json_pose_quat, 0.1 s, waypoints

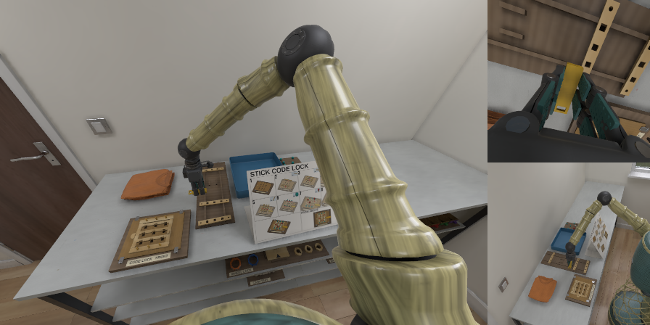R 722 36 930, 1 -1 -100, -100 8 -1, 23. Base. Camera 135 -24 1500, 77 -21 -60, -27 -96 0
{"arm": {"position": [0.722, 0.036, 0.930], "rotation": [0.001, -0.679, 0.734, -0.005], "gripper": 0.023}, "base": [0.000, 0.000, 0.000]}

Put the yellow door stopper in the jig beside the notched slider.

{"arm": {"position": [0.670, 0.064, 0.930], "rotation": [0.003, -0.677, 0.736, 0.001], "gripper": 0.000}, "base": [0.000, 0.000, -0.001]}
